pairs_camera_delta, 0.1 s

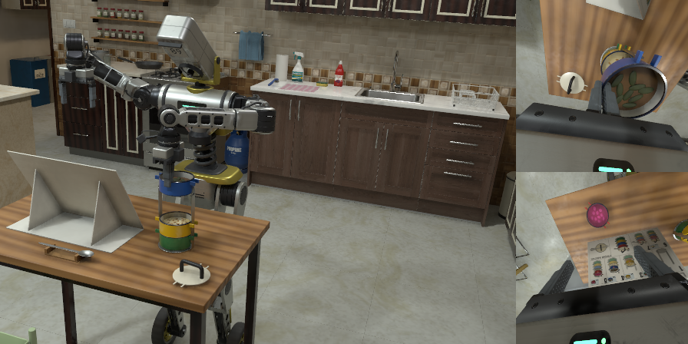R -643 -249 1797, -6 94 33, 95 16 -28, 110. L -275 32 1547, -6 94 32, 33 -29 90, 4. Base. Camera 786, 6 -94 -32

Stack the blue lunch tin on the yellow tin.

R: position x=+0 y=+0 z=+0 | L: position x=-2 y=+22 z=+8 rotation rx=+0.2 ry=+0.2 rz=-0.6 grip=-4 | base forward=+0 left=+0 turn_left=+0.0
